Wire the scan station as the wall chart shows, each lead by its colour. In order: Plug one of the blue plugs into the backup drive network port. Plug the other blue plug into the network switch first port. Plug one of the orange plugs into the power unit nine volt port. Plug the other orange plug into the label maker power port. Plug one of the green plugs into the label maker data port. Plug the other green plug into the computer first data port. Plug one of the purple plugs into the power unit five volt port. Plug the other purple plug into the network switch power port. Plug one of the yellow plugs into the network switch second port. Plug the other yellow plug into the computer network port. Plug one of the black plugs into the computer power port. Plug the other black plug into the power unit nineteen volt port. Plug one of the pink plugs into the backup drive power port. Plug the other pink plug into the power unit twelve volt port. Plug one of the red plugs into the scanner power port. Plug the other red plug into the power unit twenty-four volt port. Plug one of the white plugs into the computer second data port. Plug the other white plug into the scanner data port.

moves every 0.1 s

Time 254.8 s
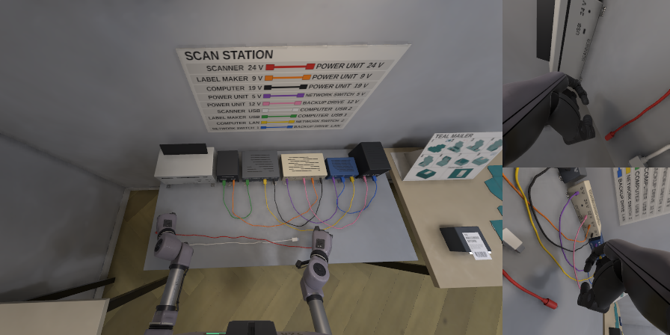C566 R585715251557581509503487599009t515529608i522564609m505544574r489540566l473538560e556639152 L399714266441581495499493400010t515471609i522436610m505456574r489460566l473462559e435647168 E500566

R503516475499508492500 L455508472516488505500
R502513489500504496500 L468512480513493504500
R502507497 L482516489509496502500
L492514494505498501500
hold
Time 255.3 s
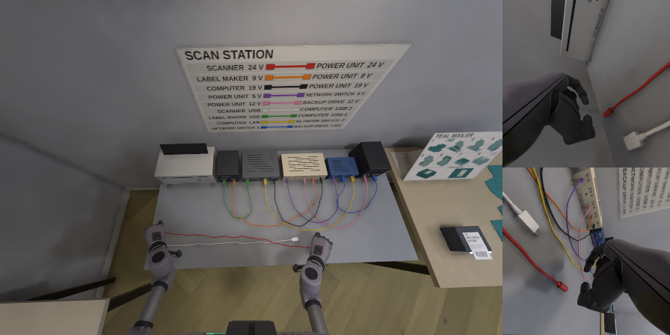C566 R586720244564577504510486599009t515529608i522564609m505544574r489540566l473538560e556639152 L384720257436577503511513402010t515471609i522436610m505456574r489460566l473462559e421642164 E500566

hold
hold
L500500500
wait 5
R501500500
hold
hold
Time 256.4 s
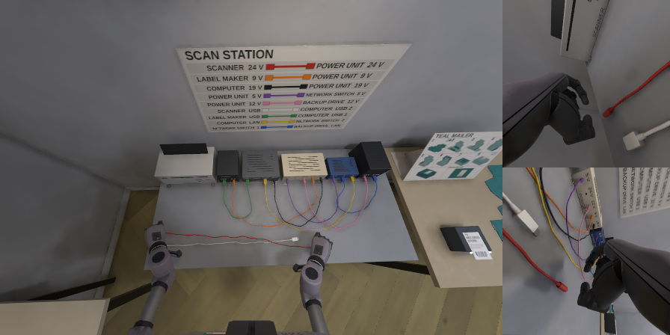C566 R586720244564577504510486599009t515529608i522564609m505544574r489540566l473538560e556639152 L384720257436577503511513402010t515471609i522436610m505456574r489460566l473462559e421642164 E500566

hold
R502508498 L498508501
R504516496 L496517503
R506522495 L495523503
R505524495499500500500 L495524503
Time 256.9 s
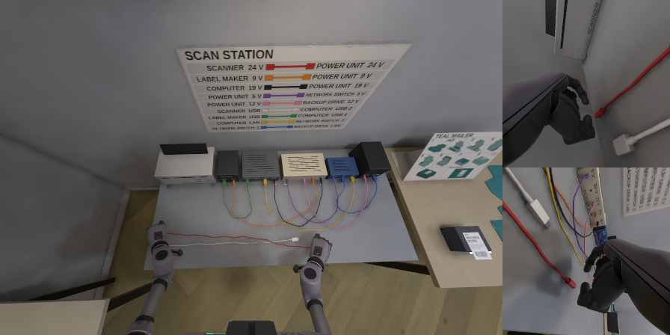C566 R588727242564577504510487599009t515529608i522564609m505544574r489540566l473538560e559640154 L383727258436577503511513402010t515471609i522436610m505456574r489460566l473462559e421644167 E500566

R504522497 L496522501
R502518498 L498518501
R501513499 L499514500
R500509499 L500509500
R500505500 L500505500
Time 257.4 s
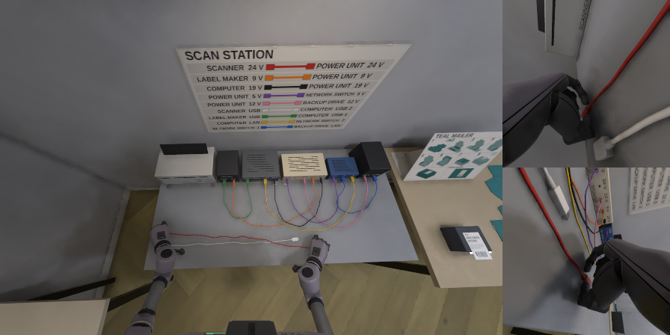C566 R589734242564577503510487599009t515529608i522564609m505544574r489540566l473538560e561643158 L382734259436577504511514402009t515471608i522437609m505456574r489460566l473462559e421646173 E500566

hold
Ri500501501 Lt501501500
Rt501503501i500500501 Lt501498500i500501501
Rt501506501i500496501 Lt501495500i500504501
L501502499499500500500
Rt500503500i500496501 Li500504501
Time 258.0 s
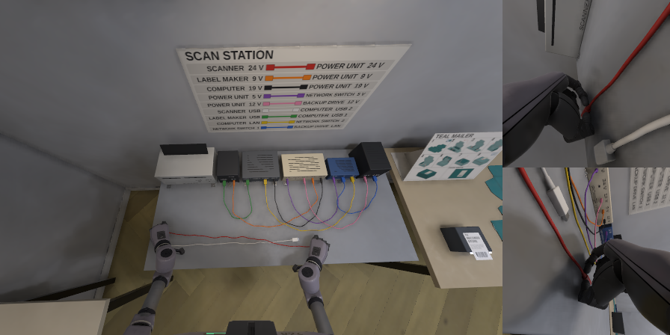C566 R589734242564577504510487599002t516534609i522560609m505544574r489540566l473538560e561643158 L382734259436577504511514402003t515466608i522440609m505456574r489460566l473462559e421646173 E500566

Rt500502500i500496501 Lt500498500i499504500
Rt500502500i500496501 L500503496t500498500i500504500
Rt500498499i500500501 Lt500497500i500502501
Rt501508495i499492495m500500499r500500498l500500499 Lt501493496i499507496m500500499r500500499l500500499
Rt503517489i499484489m500500497r500500497l500500497 Lt503484491i499515491m500500497r500500497l500500497
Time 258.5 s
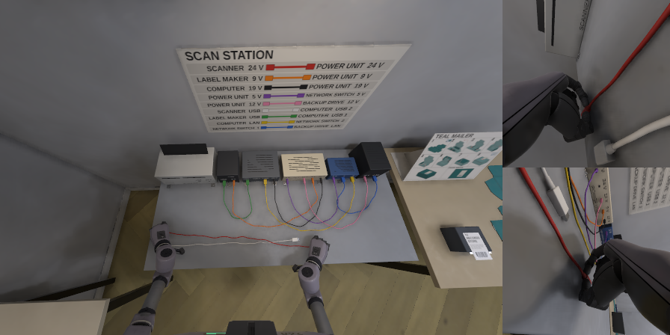C566 R589734242564577504510487599000t516535608i522557609m505544574r489540566l473538560e561643159 L382734259436577504511514402000t515464608i522443609m505456574r489460566l473462559e421646173 E500566

Rt504523486i498479485r500500497 Lt504477485i498521484
Rm500500497r500500497l500500498 Lt504478486i498521485m500500497r500500497l500500498
Rt505523487i498478485m500500497r500500497l500500498 Lt505477486i498522484m500500497r500500497l500500498
Rt506523486i498478484m500500497r500500497l500500498 Lm500500497l500500498
Rm500500497r500500497l500500498 Lt507478487m500500497r500500497l500500498
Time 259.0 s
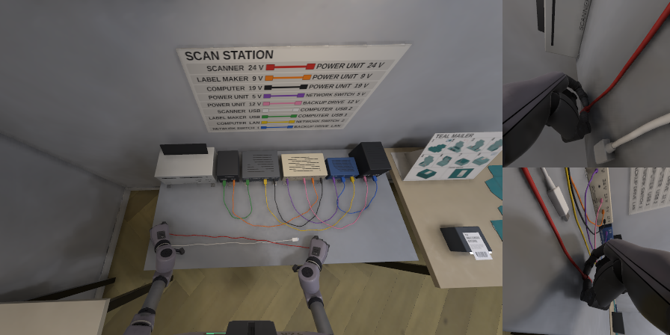C566 R589734242564577504510487599000t513536607i522557609m505544568r489540560l473538555e561643158 L382734259436577503511514402000t512462607i522443609m505456568r489460561l473462555e421646173 E500566

hold
Rm500500497r500501497l500501498 Lm500500497r500499497l500499498
R500500499500500500500
Rm500500497l500501498 Lt509479487m500500497r500499498l500499498
Rm500501498r500501499l500501498
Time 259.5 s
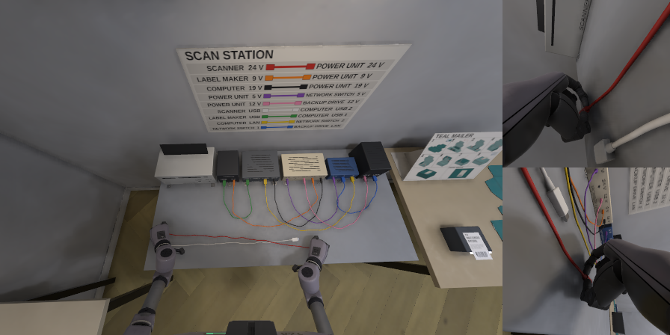C566 R589734242564577504510487599000t513537608i522557609m505544564r488541557l473539552e561643158 L382734259436577503511514402000t512462607i522443609m505456564r488459557l473461552e421646173 E500566

hold
Lm500499499r500498499l500499499
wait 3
Rt507522486r500501499l500501499
Rt503511495i499489493r500501500
Rt499500500i500499500r500499500l500499500
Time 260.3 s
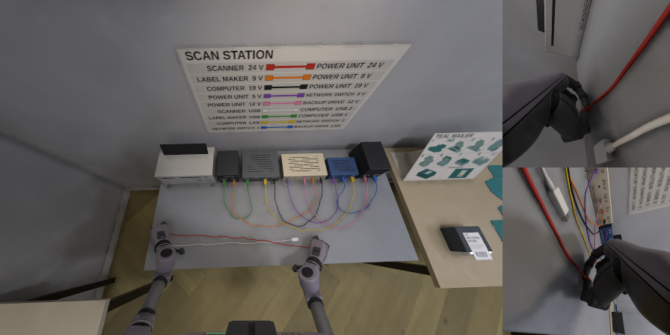C566 R589734242564577504510487599000t513537608i522557610m505545563r488543556l472540551e561643158 L382734259436577503511514402000t512462607i522443609m505455563r488457556l472460551e421646173 E500566

Rt500499500i500501500r500499501l500499501
hold
Rt500499500i500502500
Rt500498500i500502500
Rt500496500i500504501 Lt510479487i498523483
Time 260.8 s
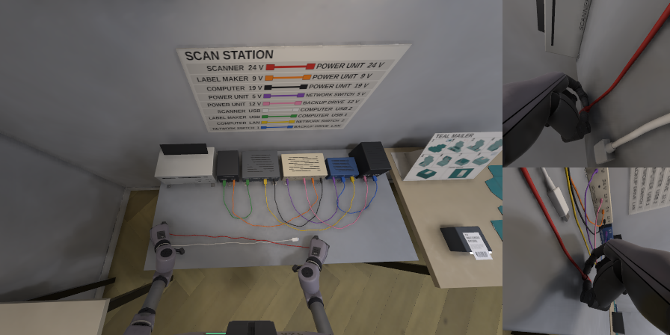C566 R589734242564577504510487599001t513535608i522558609m505545563r488542557l472539551e561643158 L382734259436577503511514402000t512462607i522443609m505455563r488457556l472460551e421646173 E500566

Rt500497500i500505501
hold
Ri500503500
R502500499
R505501499
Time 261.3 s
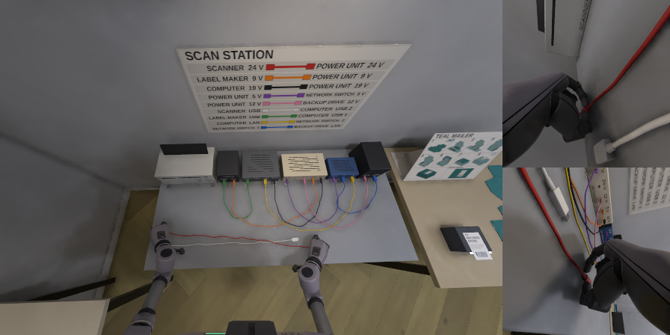C566 R589734242564577504510487599007t513531608i522563609m505545563r488542557l472539551e561643158 L382734259436577504511514402000t514463608i522443609m505455563r488457556l472460551e421646173 E500566

R505501498
R503501499t501500500i500499500m500499502r500499502l500500501
Ri500499501
R501501499t503502501m500499511r500498509l501498508
Rt502504501i500496501
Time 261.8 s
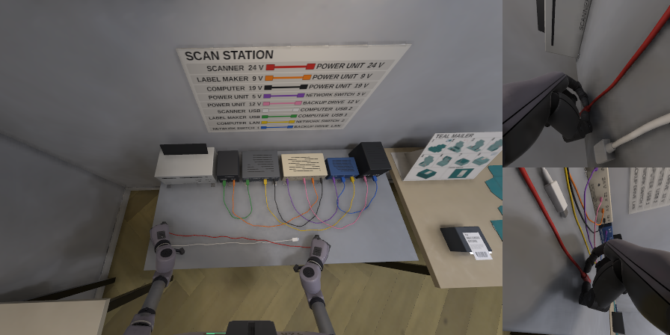C566 R590734242564577504510487599006t514532608i522562609m505543567r489540560l473538554e562643159 L382734259436577504511514402000t514463608i522443609m505455563r488457556l472460551e421646173 E500566

Ri499496500
Rt500503500i499495500
Rt500503499i500495500
Rt500499499i500500501
Rt502509495i500492495m500500498r500501498l500500499
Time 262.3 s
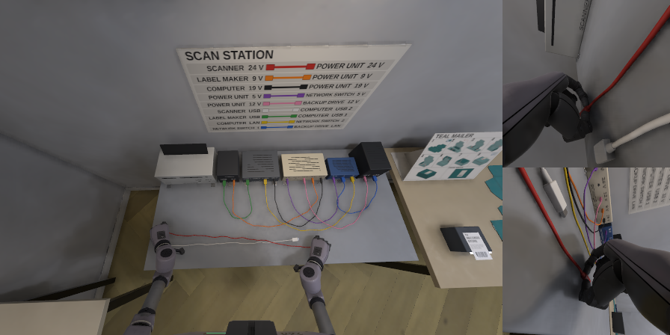C566 R590734242564577504510487599001t515535609i522557609m505543575r489540566l473537560e562643159 L382734259436577504511514402000t514463608i522443609m505455563r488457556l472460551e421646173 E500566

Rt503518489i499484489m500500497r500500497l500500497
Rt504523485i498479484m500500497r500500497
Rt504522486m500500497r500500497l500500497
Rt505523486i498478484m500500497r500500497l500500498
Rt507523487m500500497r500500497l500500498
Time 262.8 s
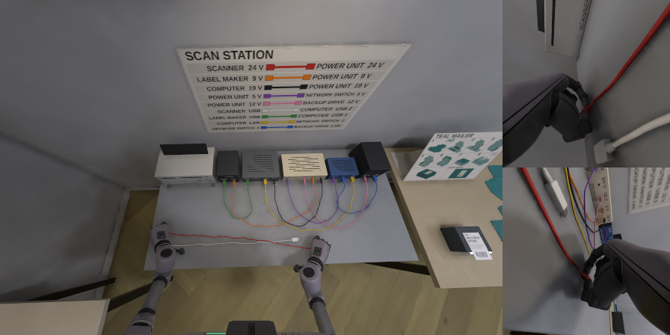C566 R590734242564577504510487599000t513537607i522557609m505544570r489540561l473537556e562643158 L382734259436577504511514402000t514463608i522443609m505455563r488457556l472460551e421646173 E500566

Rm500500497r500500497l500500498
R500500499 L501501497
R500493500500499500500i498477482m500500497r500501498l500501498 L502494498
R499485504500498501500 L506485500498500500500t509478486i499523481
R496477513500496503500t507518489i499480485m500500497r500501498l500501498 L516476507496500501500t509480487i499522483
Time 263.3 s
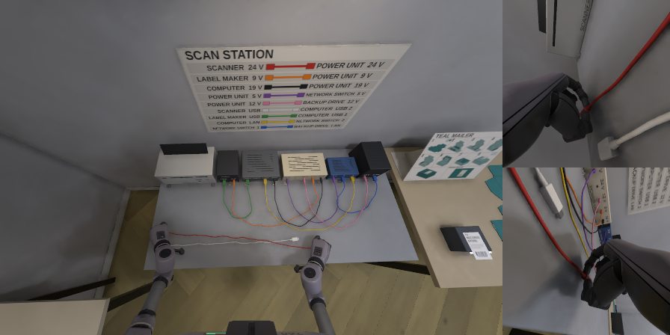C566 R590731242563577505509487599000t513537608i522557610m505544565r488541558l473538553e562642157 L383731259436577503511512401000t514463608i522443609m505455563r488457556l472460551e421645171 E500566

R492473526500494506500t506514493i499484489m500500497r500501498l500501498 L529474512493499501500t508483490i499519486m500500499
R489473540500490510500t505509495i499488492r500501498 L545478519490499501500t507481488i499521484
R486477548500487512500m500501498r500501499l500501499 L554485522488499500500t507478486i499522481
R487484547501485510500t505511494i499487491r500501499l500501499 L552491520490501497500t507477485i499523480
R487490542500484508500t505514493i499485490m500501500r500501500l500501500 L546494515493503494500t506481489i499520485
